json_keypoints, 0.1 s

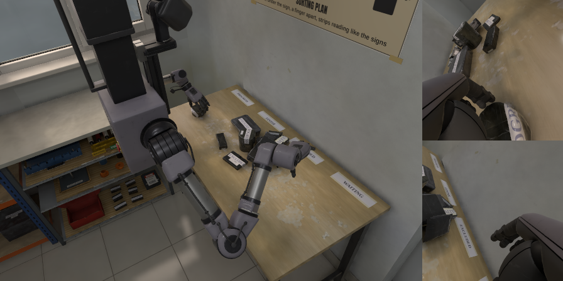R 499 -310 225, 31 2 -95, 75 61 26, 96, tips 15 -12 123, 26 105 124, 5 106 125, -16 106 122, -40 102 103. L 427 479 41, 17 4 -98, -26 97 0, 96, tips 15 10 123, 26 -102 125, 5 -103 125, -16 -103 122, -39 -100 104. Base. Camera -110 -904 1075, 30 69 -66, 88 -47 -9
{"right": {"points": [462.1, -313.2, 339.0, 455.8, -345.9, 209.9, 542.6, -275.1, 239.9], "thumb": [15.0, -12.1, 123.0], "index": [25.9, 105.5, 124.4], "middle": [5.0, 106.4, 125.3], "ring": [-16.1, 106.2, 121.7], "little": [-39.7, 102.0, 103.2]}, "left": {"points": [406.5, 473.8, 158.6, 412.0, 535.1, 40.4, 442.0, 423.0, 40.6], "thumb": [15.3, 10.2, 123.4], "index": [25.6, -102.4, 125.4], "middle": [5.0, -103.2, 125.1], "ring": [-15.8, -102.9, 121.8], "little": [-39.3, -100.1, 104.2]}, "base": [0.0, 0.0, 0.000]}

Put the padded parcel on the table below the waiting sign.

{"right": {"points": [461.9, -312.9, 338.8, 455.6, -345.5, 209.7, 542.4, -274.7, 239.6], "thumb": [15.0, -12.0, 123.1], "index": [25.9, 105.4, 124.4], "ring": [-16.1, 106.2, 121.8]}, "left": {"points": [403.0, 474.3, 185.7, 408.3, 535.4, 67.3, 438.5, 423.4, 67.7], "thumb": [15.2, 9.7, 123.6], "index": [25.7, -104.7, 125.0], "middle": [5.0, -103.4, 125.1], "ring": [-16.1, -102.8, 121.8], "little": [-39.8, -100.2, 104.5]}, "base": [-0.1, -0.1, 0.000]}
